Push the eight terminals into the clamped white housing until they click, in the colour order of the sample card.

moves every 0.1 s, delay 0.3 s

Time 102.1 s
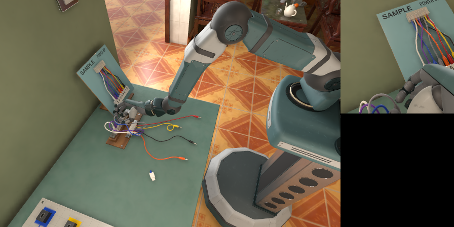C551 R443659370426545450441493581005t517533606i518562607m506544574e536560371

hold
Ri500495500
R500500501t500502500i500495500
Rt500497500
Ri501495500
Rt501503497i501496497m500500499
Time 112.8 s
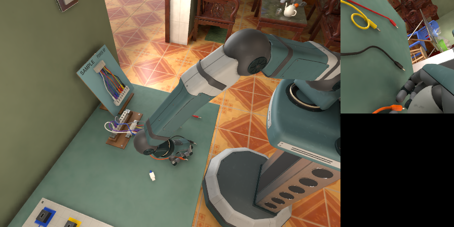C551 R510676334519596479582497558009t517530606i518563608m506543574e538561342

R500501500t500502500i500496500
Rt500503500i500496500
Rt501499500i500500501
Rt501501499i500499499m500500499
Rt501503498i501497498m500500497
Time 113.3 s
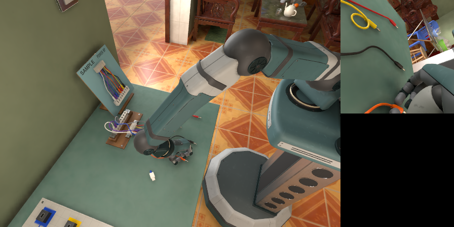C551 R510676334519596479582497558001t517534606i519557607m507543574e538561342

Rt501504498i501496498
Rt501504498i501495498m500500497
Rt500504499m500500497
Rm500500497
Rm500500497
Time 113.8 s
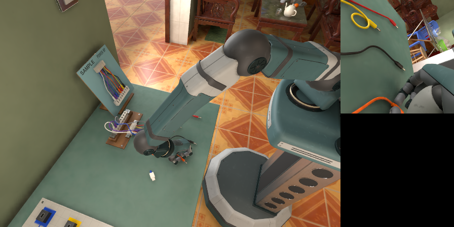C551 R510676334519596479582496558000t518536605i519555607m507543572e538562342

Rt500505498i501495498m500500497
Rm500500497
hold
Rm500501497
hold
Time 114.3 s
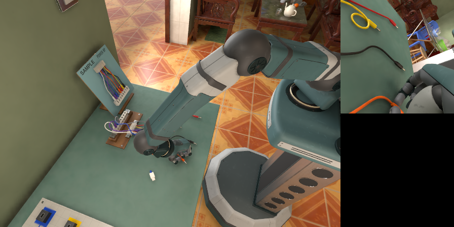C551 R510676334519596479582496558000t518536605i519555607m507543567e538562342

hold
R499499501t500507497i501492496
R498496501t500509496i501491495
R497492502t500508497i501492496
R497489502499500501500t500504498i501495497m500501499
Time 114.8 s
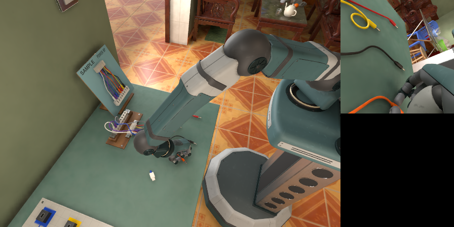C551 R510676334519596480582496558000t518536605i519555607m507544563e538562342

R496487503499500502500t501503499
R496485504499501502500i501495497
R495484507498501503500
R495482510497501505500t500503499
R496482514496501507500
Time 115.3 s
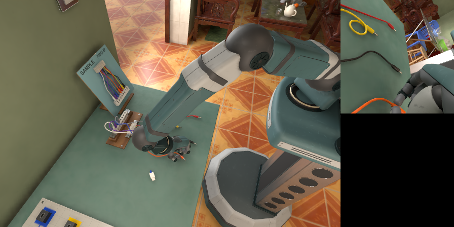C551 R508672334517596478582498557000t518537605i519555608m507545562e539558343

R497483517495501508500
R499484520495501509500
R500485521495501510500
R501486523495501511500
R501487524495501512500
